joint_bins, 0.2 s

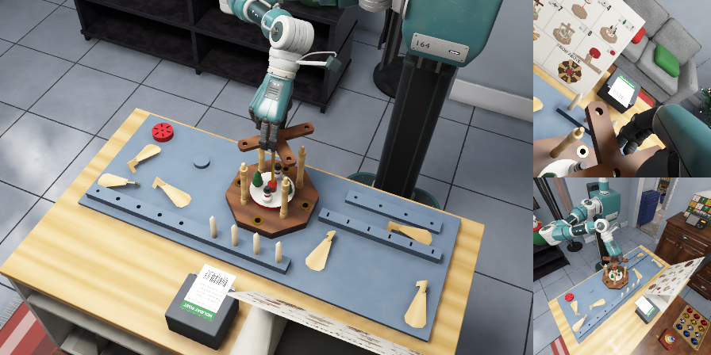R joints 69 73 -57 125 64 -80 49, 493 -249 1051, 0 -1 -100, 100 1 0, 47, tips 15 14 125, 23 76 125, 7 75 126, -10 43 56, -22 42 51. Torso joints 701. Base. Camera 1282 65 1948, -58 -25 -78, -40 92 1

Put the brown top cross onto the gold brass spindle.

125 127 126 127 123 130 127 85 128 128 128 128 128 128 128 128 128 128 128 128 128 128 128 128 128 128 128
